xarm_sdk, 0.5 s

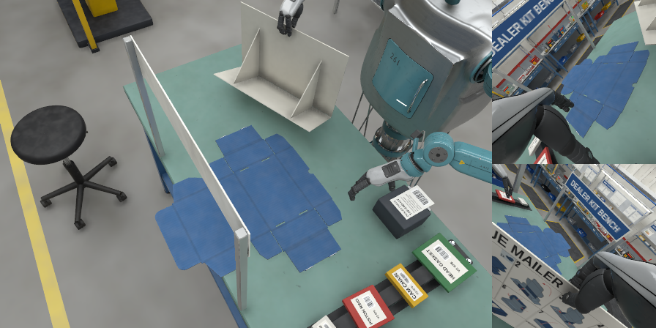R 375 -294 328, 6 2 -100, 94 33 6, 0, tips 15 33 124, 22 45 124, 5 47 124. L 430 262 191, 0 0 -100, -94 33 0, 96, tips 15 12 123, 21 -106 124, 4 -106 125. Base. Camera 1007 574 1135, -27 -49 -83, -88 48 0
right.set_servo_cartesian([375.0, -294.2, 327.8, 176.5, 0.2, 109.2])
right.set_gripper_position(0)
right.move_thumb(14.9, 33.2, 123.8)
right.move_index(21.8, 45.0, 123.9)
right.move_middle(4.7, 46.8, 123.8)
left.set_servo_cartesian([430.5, 261.9, 191.3, -179.8, 0.1, -109.4])
left.set_gripper_position(850)
left.move_thumb(15.2, 12.0, 123.1)
left.move_index(21.2, -105.7, 124.2)
left.move_middle(4.1, -106.2, 125.3)
base.move(0.0, 0.0, 0.0)

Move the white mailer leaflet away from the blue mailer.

right.set_servo_cartesian([358.1, -320.1, 392.8, 175.0, -1.1, 94.5])
right.move_thumb(18.9, 61.6, 111.9)
right.move_index(18.7, 30.0, 115.9)
right.move_middle(5.6, 35.9, 117.8)
left.set_servo_cartesian([430.2, 261.9, 191.3, -179.8, 0.1, -109.4])
base.move(-0.2, 0.0, 0.0)
